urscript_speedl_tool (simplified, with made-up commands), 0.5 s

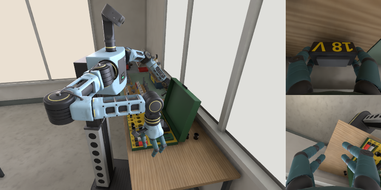R 37 496 487, 2 100 -1, -56 2 83, 43, tips 19 -30 131, 19 29 131, -19 29 131, -19 -30 131. L 290 757 1386, 35 93 13, -34 -1 94, 107, tips 19 60 132, 19 -63 132, -19 -58 132, -19 57 132. Base. Camera 812, 0 45 89, 100 1 0

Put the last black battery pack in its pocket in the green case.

right: speedl(in_tool([0.000, 0.000, 0.000, 0.00, 0.00, 0.00]), a=5)
right: rq_move(157)
right: set_thumb([0.000, 0.000, 0.000])
right: set_index([0.000, 0.000, 0.000])
right: set_middle([0.000, 0.000, 0.000])
right: set_ring([0.000, 0.000, 0.000])
left: speedl(in_tool([0.094, 0.031, -0.107, -0.42, 0.03, 0.36]), a=5)
left: rq_move(45)
left: set_thumb([0.000, 0.000, 0.000])
left: set_index([0.000, 0.000, 0.000])
left: set_middle([0.000, 0.000, 0.000])
left: set_ring([0.000, 0.000, 0.000])
set_base([0.000, 0.000, 0.000])
